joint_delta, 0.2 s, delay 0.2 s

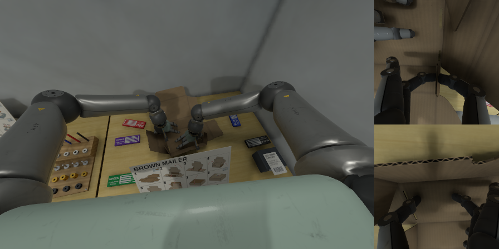R joints 75 20 -114 94 -56 -23 56, 476 -69 799, 15 4 -99, -25 97 1, 62, tips 0 -41 142, 23 100 131, 0 38 144, -23 97 134. L joints 78 23 -110 91 -61 -21 77, 529 97 837, 19 0 -98, -18 98 -4, 0, tips 0 11 128, 23 -84 143, 0 -5 132, -23 -83 143. Torso joints 824. Base. Head -6 57. Camera 120 -6 1538, 54 -5 -84, -10 -100 0

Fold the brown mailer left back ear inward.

R491496493482511501487508t500498501i500500500m500504502r500504496 L489497494503510488498500t500486493i500496497m500525479r500504501 T498 B500500500
